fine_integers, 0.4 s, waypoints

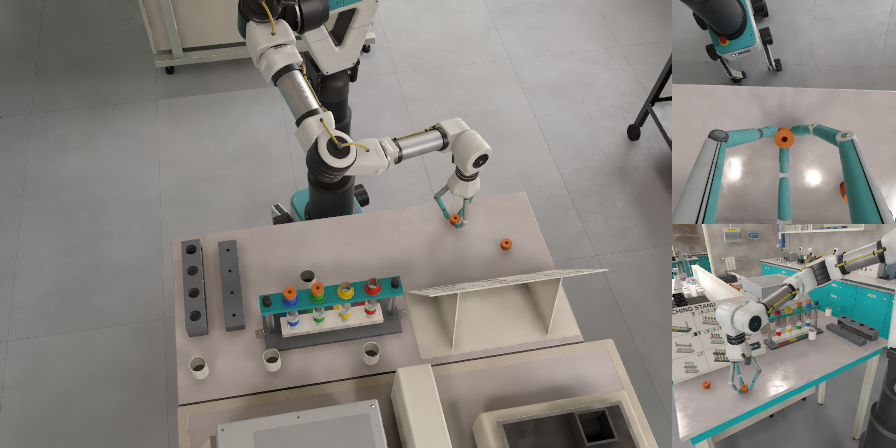R 463 163 22, 0 0 -100, 70 71 0, 25, tips 0 -18 199, 16 10 199, -18 10 199. Base. Camera 1296 -630 1624, -50 25 -83, 44 90 1
46255,16314,2222,11924,29038,52,2516,0,-1776,19897,1607,956,19915,-1765,1040,19927,0,0,0

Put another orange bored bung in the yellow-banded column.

46218,16277,3325,11925,29038,53,941,0,-670,19612,427,176,19467,-349,180,19457,-3,2,0
